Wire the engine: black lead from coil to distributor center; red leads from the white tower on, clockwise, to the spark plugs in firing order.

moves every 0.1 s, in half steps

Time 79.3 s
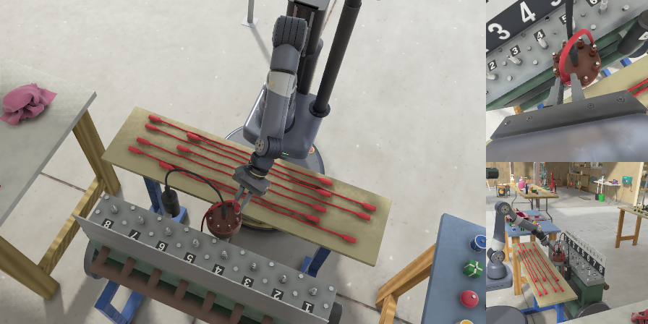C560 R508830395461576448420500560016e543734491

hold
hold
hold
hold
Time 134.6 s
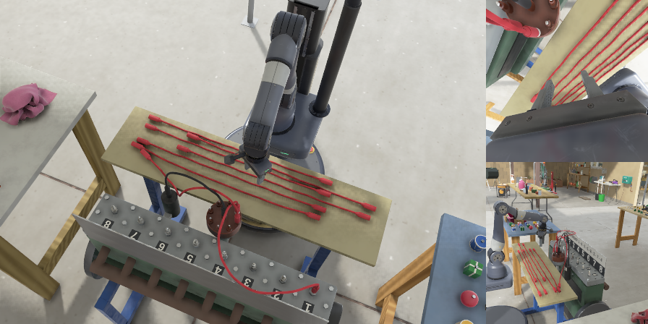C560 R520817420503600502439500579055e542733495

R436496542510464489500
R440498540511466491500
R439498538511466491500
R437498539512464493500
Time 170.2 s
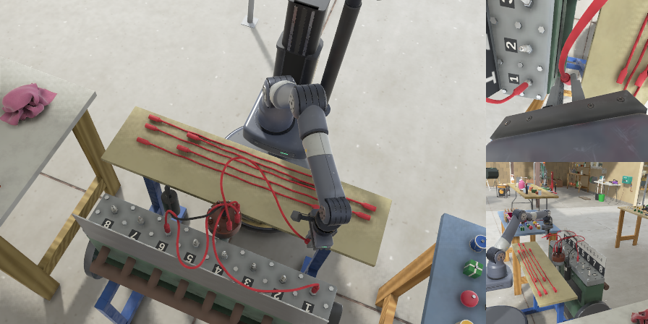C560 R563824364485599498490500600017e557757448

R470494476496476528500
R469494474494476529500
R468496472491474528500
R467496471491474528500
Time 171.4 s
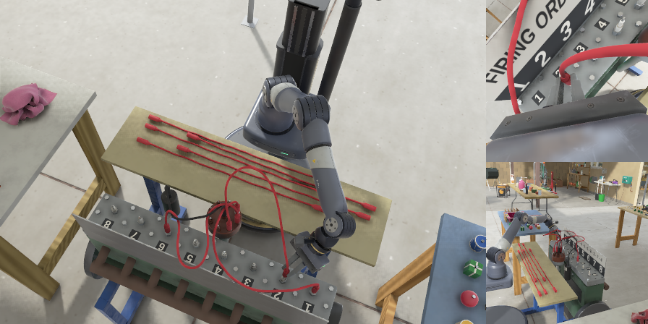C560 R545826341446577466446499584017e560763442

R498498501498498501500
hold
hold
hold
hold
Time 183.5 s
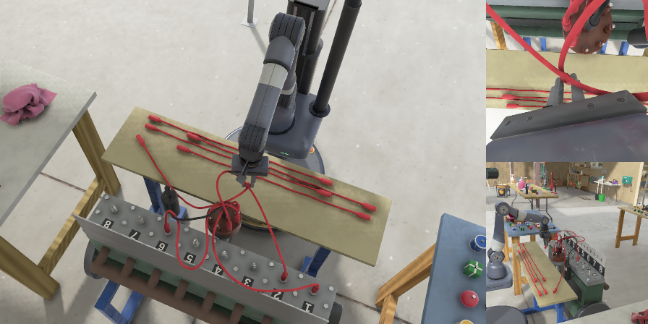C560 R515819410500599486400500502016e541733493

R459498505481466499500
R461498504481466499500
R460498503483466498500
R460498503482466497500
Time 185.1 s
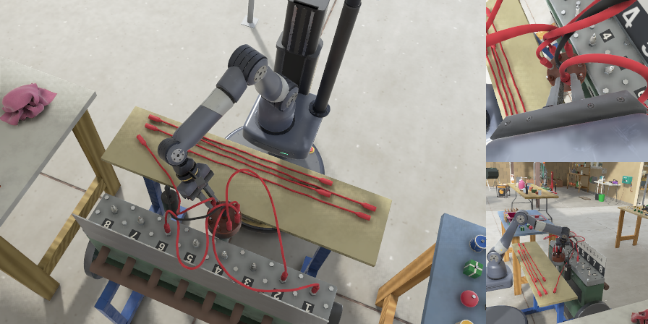C560 R488821392551581469448500415016e513747473

R499504436492470491500
R517504437494476490500
R527502454497484495500
R525500476499492498500
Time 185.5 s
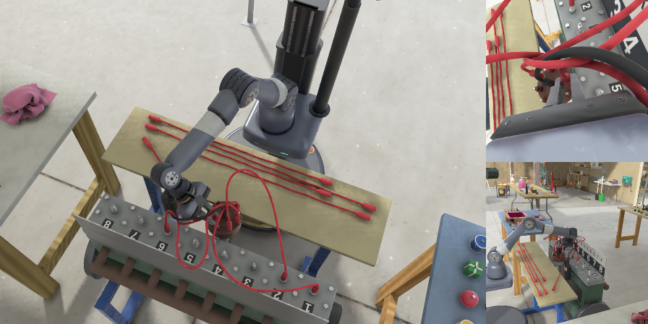C560 R491822381559577476461500408016e507758460

R515496494
hold
R501498502
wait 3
R502498503
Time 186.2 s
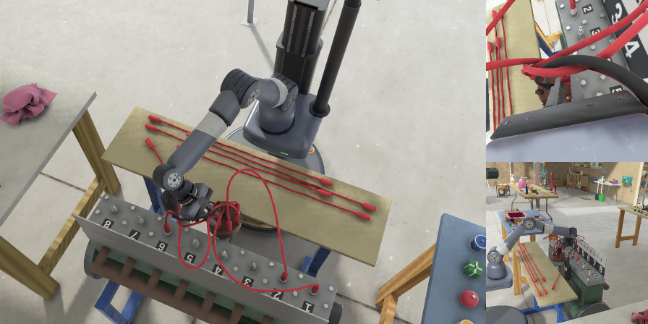C560 R493822380560577476462500407016e508758459

hold
hold
hold
R499506503
R498512501
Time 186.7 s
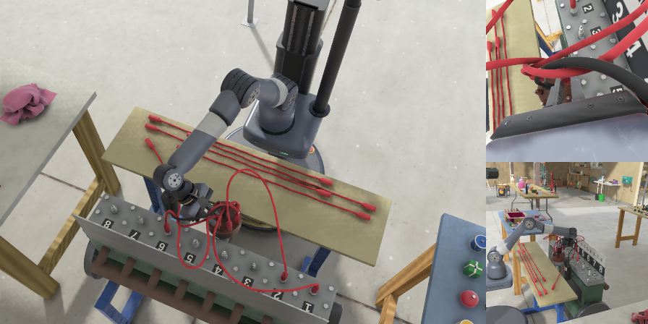C560 R493822380559577476462500407016e508758460

R498518501
R501520502
R501522502
R501522502
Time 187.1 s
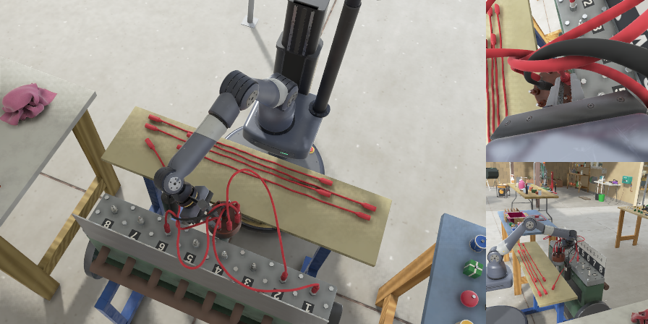C560 R493827380560577476462500407016e507759459

R499522503
R501526502
R501530502
R501534502
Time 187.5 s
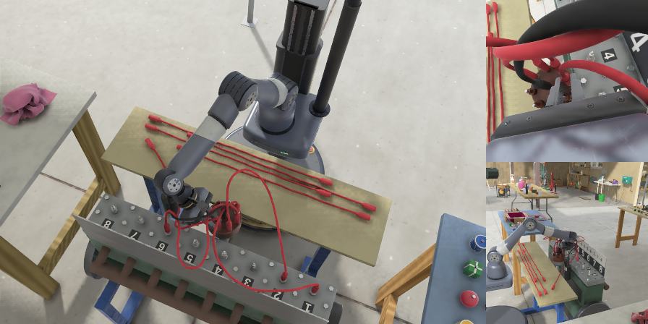C560 R493830380560576475462499407016e506760458

R501530502
R501528502
R501516502
R501506502
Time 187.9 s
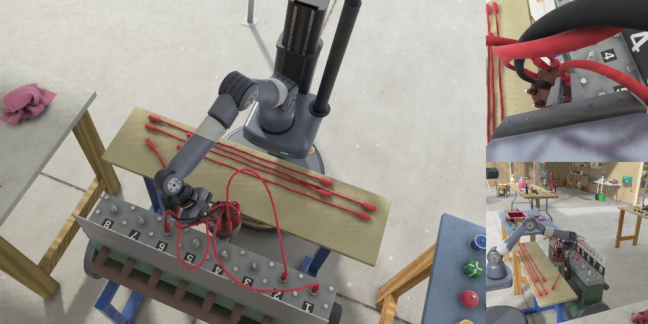C560 R493830380560576475462499407016e506760458

R501500502
R501498502
R501496502
hold
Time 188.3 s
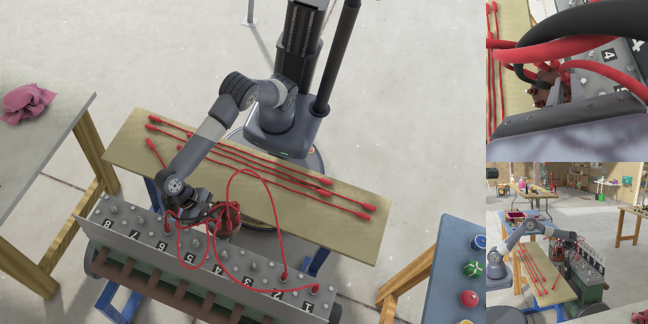C560 R493830380560576476462500407016e507760458

hold
R501498502
R501498502500500500511
hold
hold
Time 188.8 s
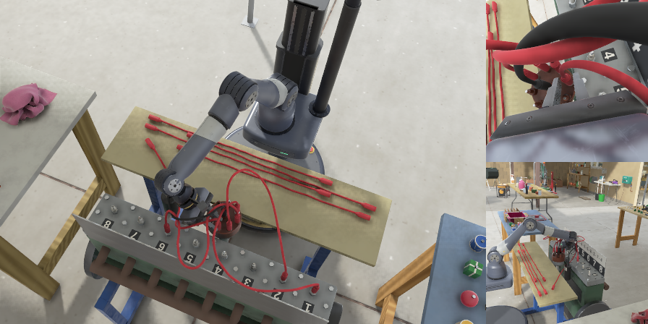C560 R493830380560577476462500407027e507759458

hold
R499498503
R491490505
R481478511
R474472522498504501500
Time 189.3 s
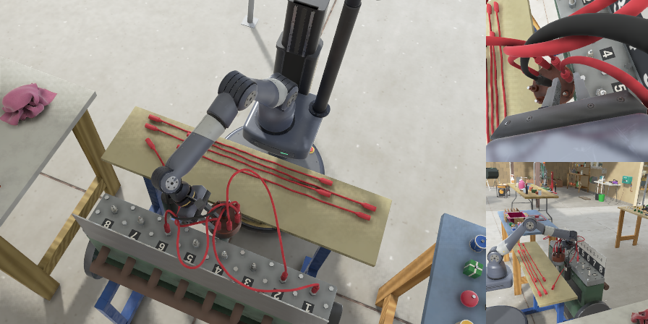C560 R491828381560577476462500407027e506759459

R472472535500506500500
R484480544501512502500
R500490548502516503500
R515494558504522507500
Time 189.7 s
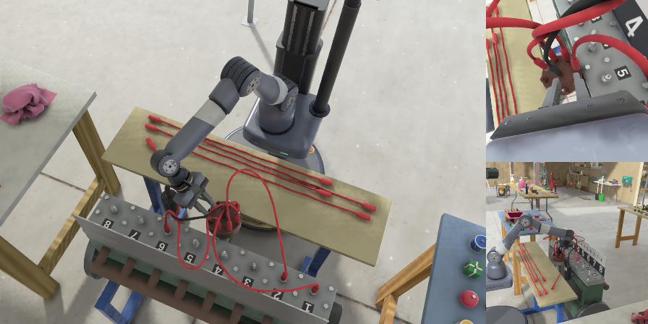C560 R488824391555578470452500412027e508753467

R521496569507526512500
R528494583509530516500
R529492597513530518500
R516492604518526519500
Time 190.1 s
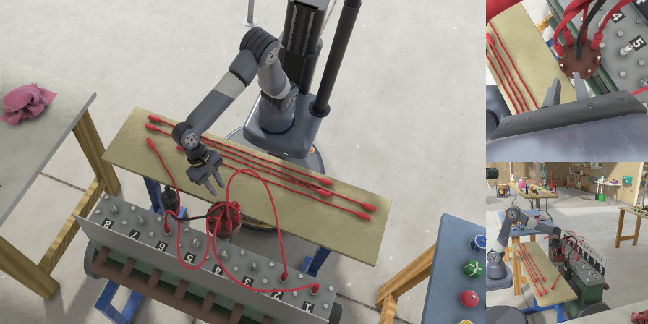C560 R494822409538586466434500425027e522739483

R501494606522522522528
R490494603523518524500
R485492597526512524500
R469496585528508525500
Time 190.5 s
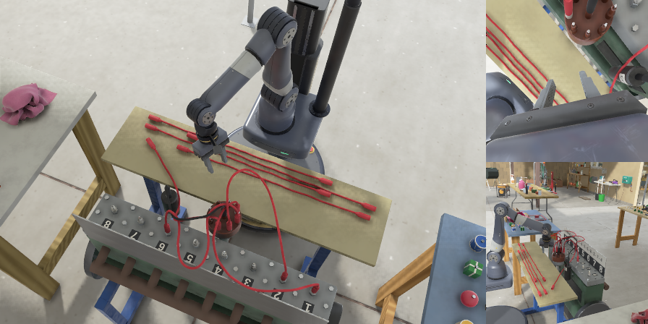C560 R492821428521595476426499433050e534733498

R454500576531506526500
R440502567531504526500
R432504558531502526500
R428510551531502526500
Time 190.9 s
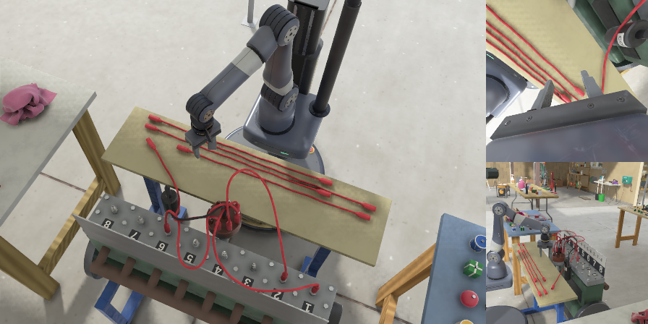C560 R478822444500600499423499436055e536733500

R424514549531502526500
R423518543531502526500
R423520535532502523500
R422524534532502523500
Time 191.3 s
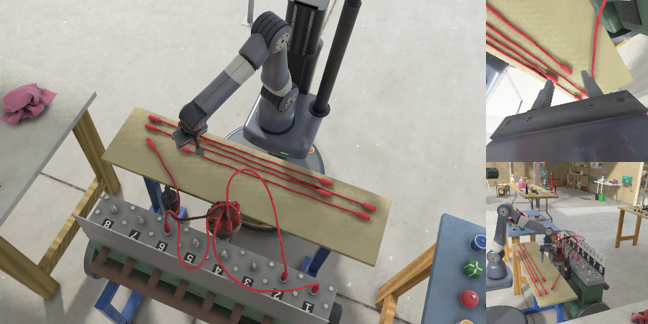C560 R462826453482596522422500437055e530735494

R421528532531502526500
R423530531531502526500
R425530530530502524500
R422530529530502524500
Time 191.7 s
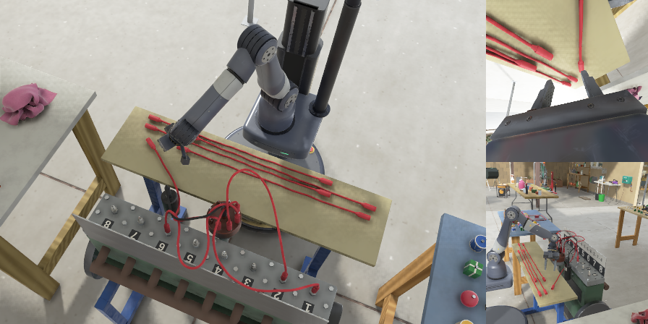C560 R446833460466584543421500438055e520739485

R424530528530502524500
R429530525530502524500
R438526520528500521500
R453520516520500514500
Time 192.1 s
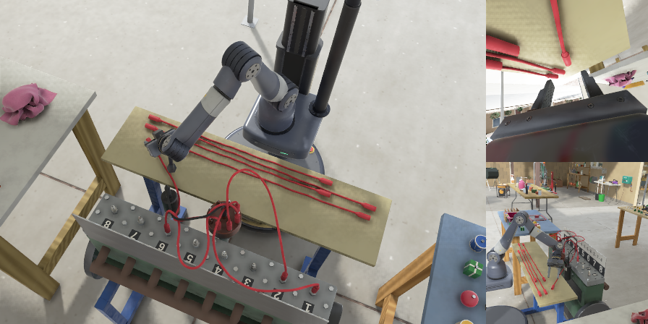C560 R432839465455567559421500439055e509747476

R470512513512500509500
R488504507506500506500
hold
hold
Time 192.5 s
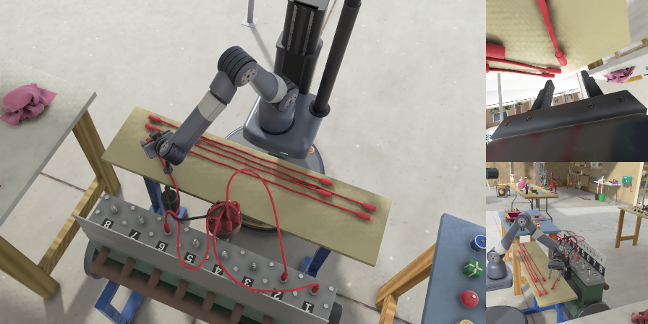C560 R429840466453563562420500440055e506750474

hold
R499510505501502502475
R498522508503504501500
R499536510503504501500
R499544510
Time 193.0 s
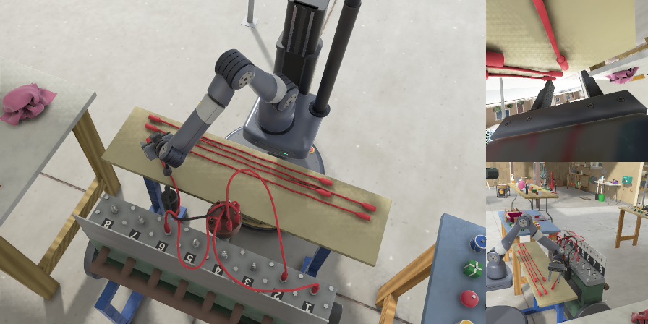C560 R429844467454562563419500441055e503752472

R500540507501502502500
R500532504
R501522502
R501514502
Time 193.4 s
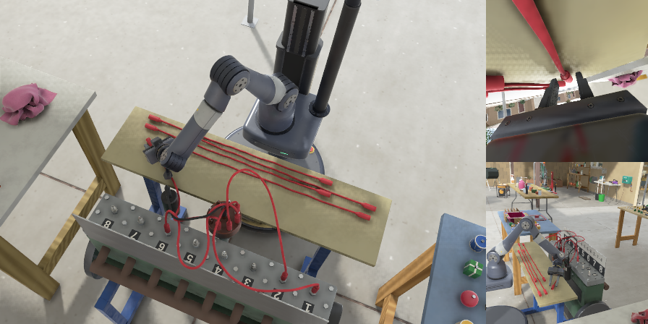C560 R428852468454561564419500442031e500756470

R501506502
hold
hold
R501500502500500500470
